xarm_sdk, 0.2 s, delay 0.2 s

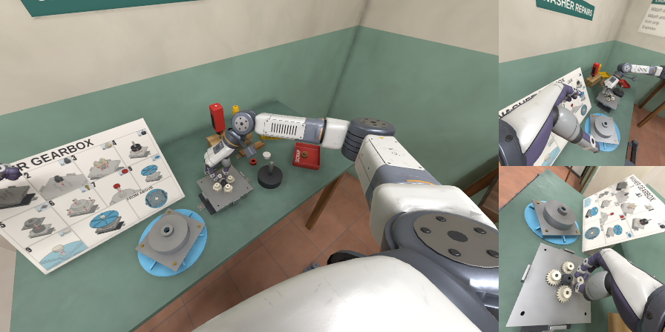R 540 -142 78, 0 0 -100, 17 99 0, 8, tips 15 35 124, 24 57 125, 6 58 125, -11 43 56, -22 42 51. L 478 279 328, -32 -66 -68, -87 49 -7, 96, tips 15 12 123, 21 -106 124, 4 -106 125, -13 -107 122, -28 -104 102. Base. Head -28 48. Camera 119 -37 599, 59 -31 -74, -47 -88 0
right.set_servo_cartesian([540.3, -142.2, 78.3, -179.8, -0.1, 170.2])
right.set_gripper_position(67)
right.move_thumb(15.1, 34.8, 124.5)
right.move_index(23.6, 56.5, 125.5)
right.move_middle(5.6, 58.2, 124.8)
right.move_ring(-10.5, 43.1, 56.0)
right.move_little(-22.3, 42.2, 50.8)
left.set_servo_cartesian([478.4, 279.2, 328.2, -174.3, -47.2, -123.9])
left.set_gripper_position(850)
left.move_thumb(15.1, 12.1, 123.0)
left.move_index(21.1, -105.7, 124.2)
left.move_middle(4.0, -106.2, 125.3)
left.move_ring(-12.6, -106.9, 121.5)
left.move_little(-28.2, -104.4, 102.2)
base.move(0.0, 0.0, 0.0)
head.move(-28.0, 48.1)

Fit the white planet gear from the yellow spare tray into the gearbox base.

right.set_servo_cartesian([540.5, -142.0, 76.6, -179.8, -0.1, 170.2])
right.set_gripper_position(0)
right.move_thumb(16.3, 46.3, 120.8)
right.move_index(22.3, 49.6, 123.1)
right.move_middle(5.5, 53.0, 122.4)
right.move_ring(-10.3, 43.0, 55.9)
right.move_little(-22.0, 42.2, 50.7)
left.set_servo_cartesian([478.3, 279.0, 328.4, -174.3, -47.1, -123.9])
left.move_thumb(15.2, 12.2, 123.3)
base.move(0.0, 0.1, 0.0)
head.move(-27.9, 48.1)
